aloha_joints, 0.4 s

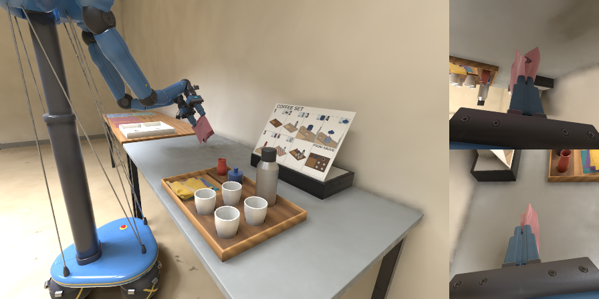R joints -30 29 79 -45 -110 -90, 580 -100 1055, 22 -64 -74, -96 -27 -4, 2. L joints -13 13 86 39 -76 -65, 560 -32 980, 23 -68 -70, 96 27 6, 2. Torso joints 798. Base. Camera -15 -1266 1233, 52 80 -30, 84 -54 2
[-0.220, 0.234, 1.509, 0.686, -1.322, -1.133, 0.02, -0.520, 0.499, 1.374, -0.784, -1.922, -1.574, 0.02, 0.798, 0.000, 0.000, 0.000]

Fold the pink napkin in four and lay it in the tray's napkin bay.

[-0.219, 0.077, 1.726, 0.606, -1.264, -0.934, 0.00, -0.593, 0.430, 1.503, -0.794, -1.897, -1.715, 0.01, 0.798, 0.000, 0.000, 0.000]
